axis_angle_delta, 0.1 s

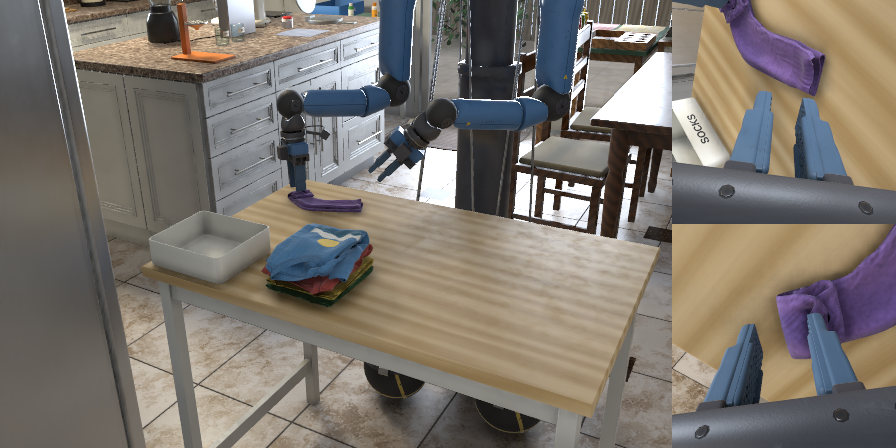R 356 -385 815, 6 7 -100, 62 78 9, 38. L 359 -140 887, 20 -68 -71, -20 68 -71, 22. Base. Camera 1888 572 1505, -80 -44 -41, -47 88 -3

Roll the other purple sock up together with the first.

right position: 0.2 0.2 -0.3; rotation: 0.80 -0.60 0.00 1.5
base: 0.0 0.0 0.0
